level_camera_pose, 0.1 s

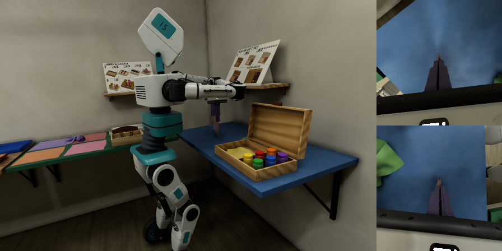R 185 292 1321, 0 100 0, -100 0 0, 2. L 184 291 1548, 0 100 0, 100 0 0, 2. Base. Camera 1234, -2 23 97, 100 8 0
R546573580500600500400500500002 L546573637500600500600500500002 B500500500

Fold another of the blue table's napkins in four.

R546573580500600500400500500001 L546573637500600500600500500001
